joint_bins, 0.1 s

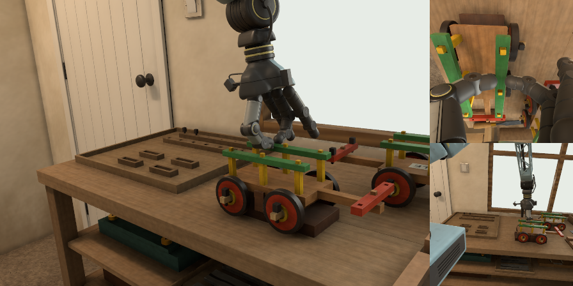R joints 29 46 6 95 -18 35 -16, 720 -334 952, 4 -14 -99, 99 10 3, 11, tips 0 -19 158, 30 100 174, 0 16 160, -30 108 171. Torso joints 603. Camera 123 -890 1181, 60 76 -26, 77 -63 -6

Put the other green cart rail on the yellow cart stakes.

128 128 128 128 128 128 128 18 128 126 129 128 128 128 128 131 129 128 128 128 128
